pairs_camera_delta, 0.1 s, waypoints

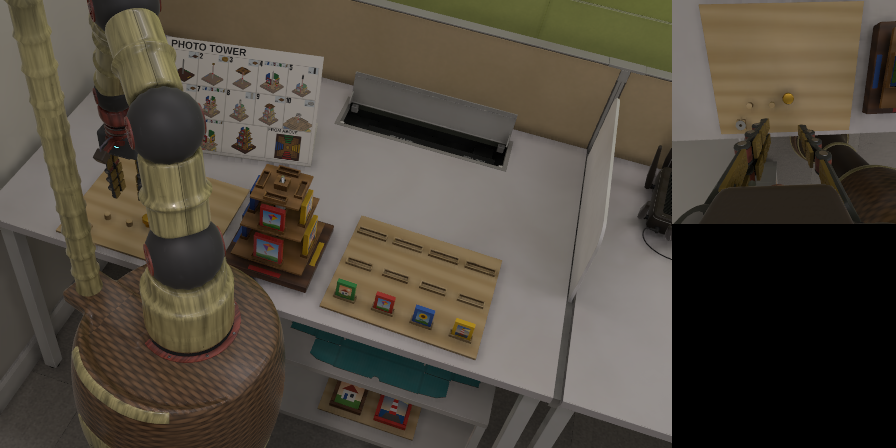R -479 -81 1784, -8 69 72, 95 27 -15, 45. Base. Camera 1454, 9 -68 -73

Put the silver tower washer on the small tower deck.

position x=-105 y=+27 z=+34 rotation rx=-0.1 ry=-1.6 rz=-0.4 | base forward=+0 left=+0 turn_left=+0.0
